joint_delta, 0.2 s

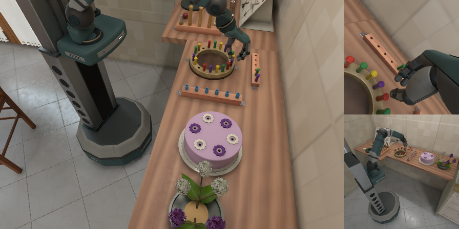R joints -13 36 83 23 -8, 711 161 970, 3 -8 -100, 94 33 0, 17, tips 15 31 125, 21 63 126, 4 63 125. Torso joints 589. Base. Camera 804 -607 1537, -27 53 -80, 89 45 0

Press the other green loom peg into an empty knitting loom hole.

R493531443521420504t500498500i499503500m500502500 B500500500
